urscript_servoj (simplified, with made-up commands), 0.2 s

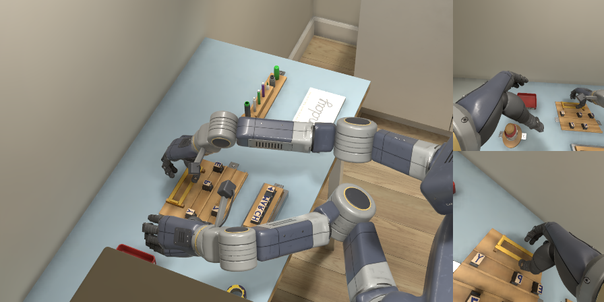R joints 3 76 -60 33 45 -57 20, 748 -72 55, 2 0 -100, 99 14 2, 44, tips 15 17 125, 24 76 125, 6 77 125, -10 40 66, -21 39 60. L joints -45 87 62 109 -43 -92 -10, 559 174 291, 39 -51 -77, -87 -47 -13, 96, tips 15 12 123, 21 -106 124, 4 -106 125, -13 -107 122, -28 -104 102. Torso joints 494. Camera -46 810 1545, 38 -52 -77, -84 -53 -6
right: servoj([0.0575, 1.3257, -1.0410, 0.5795, 0.7770, -1.0022, 0.3556])
right: rq_move(138)
right: set_thumb([0.015, 0.017, 0.125])
right: set_index([0.024, 0.076, 0.125])
right: set_middle([0.006, 0.077, 0.125])
right: set_ring([-0.010, 0.040, 0.066])
right: set_little([-0.021, 0.039, 0.060])
left: servoj([-0.7892, 1.5252, 1.0771, 1.9109, -0.7548, -1.6076, -0.1825])
left: rq_move(0)
left: set_thumb([0.015, 0.012, 0.123])
left: set_index([0.021, -0.106, 0.124])
left: set_middle([0.004, -0.106, 0.125])
left: set_ring([-0.013, -0.107, 0.122])
left: set_little([-0.028, -0.104, 0.102])
set_torso([0.494])

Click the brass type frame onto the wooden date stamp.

right: servoj([0.0585, 1.3194, -1.0416, 0.5803, 0.7740, -0.9965, 0.3571])
right: set_middle([0.007, 0.077, 0.125])
right: set_ring([-0.011, 0.040, 0.066])
